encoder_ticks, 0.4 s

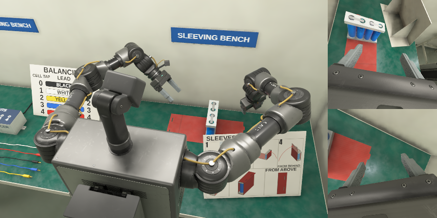R joints 99 44 -114 84 -59 -12 -88, 665 -407 163, 40 -10 -91, 54 -77 33, 87. L joints 84 12 -76 62 -70 33 -126, 585 -31 260, -25 -75 -61, -96 14 23, 92. Torso joints 819. Base. Camera -385 -274 1185, 67 21 -71, 24 -97 -6
3176,2544,753,3000,1377,1915,1043,87,3005,2190,1188,2751,1255,2428,613,92,819,0,0,2048

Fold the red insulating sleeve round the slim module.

3173,2499,694,2850,1362,2039,799,87,3012,2080,1048,2639,1241,2381,605,88,819,0,0,2048
